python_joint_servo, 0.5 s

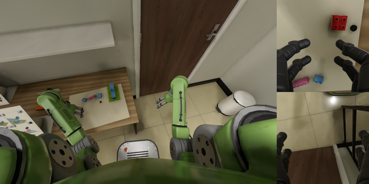R joints 9 -37 66 82 59 -147 -40, 387 -246 102, 0 0 -100, 0 100 0, 126, tips 18 -74 147, 18 74 147, -18 74 147, -18 -74 147. L joints 37 -15 43 85 120 149 -3, 372 413 77, 1 -1 -100, -8 100 -1, 46, tips 18 31 146, 18 -31 146, -18 -31 146, -18 31 146. Torso joints 710. Base. Camera 99 -5 782, 52 -5 -86, -9 -100 0
right.servo_j([0.157, -0.639, 1.154, 1.439, 1.030, -2.557, -0.699])
right.gripper.move(0.126)
right.move_thumb(0.018, -0.074, 0.147)
right.move_index(0.018, 0.074, 0.147)
right.move_middle(-0.018, 0.074, 0.147)
right.move_ring(-0.018, -0.074, 0.147)
left.servo_j([0.645, -0.265, 0.751, 1.488, 2.093, 2.595, -0.046])
left.gripper.move(0.046)
left.move_thumb(0.018, 0.031, 0.146)
left.move_index(0.018, -0.031, 0.146)
left.move_middle(-0.018, -0.031, 0.146)
left.move_ring(-0.018, 0.031, 0.146)
torso.move(0.710)
base.move(0.000, 0.000, 0.000)

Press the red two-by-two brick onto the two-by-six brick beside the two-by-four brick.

right.servo_j([0.157, -0.637, 1.153, 1.439, 1.029, -2.557, -0.699])
left.servo_j([0.761, -0.284, 0.755, 1.485, 2.110, 2.557, -0.144])
left.gripper.move(0.045)
left.move_thumb(0.018, 0.030, 0.146)
